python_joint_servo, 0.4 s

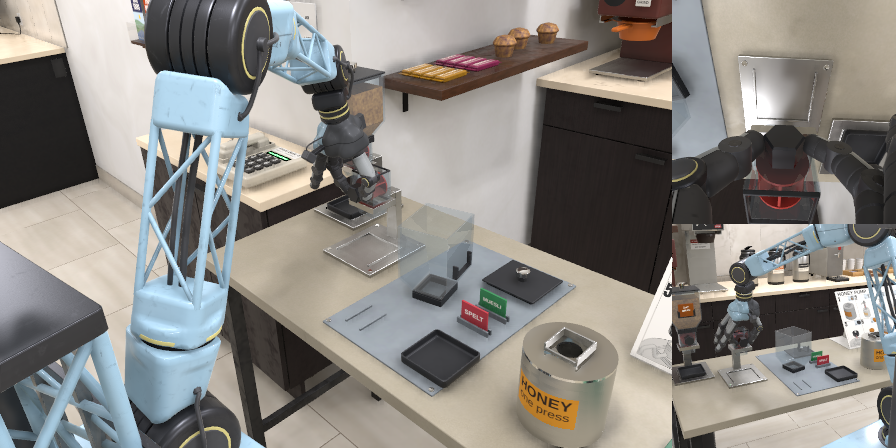R joints 6 15 30 100 -18 56 -49, 687 185 170, 23 -4 -97, 17 99 0, 35, tips 0 -30 176, 30 105 172, 0 28 178, -30 95 176. Torso joints 255. Base. Camera -205 -549 697, 66 59 -47, 64 -77 -6
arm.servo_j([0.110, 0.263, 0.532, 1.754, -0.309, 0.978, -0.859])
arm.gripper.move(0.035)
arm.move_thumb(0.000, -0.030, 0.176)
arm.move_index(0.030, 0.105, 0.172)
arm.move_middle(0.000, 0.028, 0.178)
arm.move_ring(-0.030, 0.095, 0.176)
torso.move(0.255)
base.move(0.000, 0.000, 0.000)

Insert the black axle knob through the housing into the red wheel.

arm.gripper.move(0.152)
arm.move_thumb(0.000, -0.093, 0.176)
arm.move_index(0.030, 0.094, 0.177)
arm.move_middle(0.000, 0.088, 0.179)
arm.move_ring(-0.030, 0.090, 0.178)
